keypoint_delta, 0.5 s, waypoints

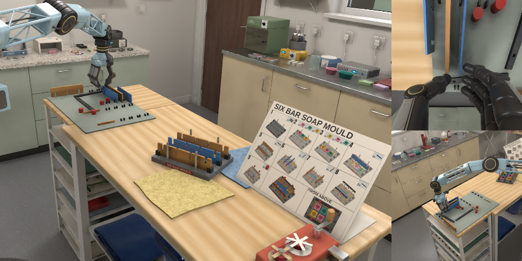R -476 619 1976, -3 100 -3, -79 -4 -61, 23, tips 0 -24 176, 30 22 178, 0 22 178, -30 22 178. Camera 681, 2 40 92, 100 -5 0

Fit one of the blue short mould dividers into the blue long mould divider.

R515510480503500503496500498t500499500i500500500m500500500r500500500
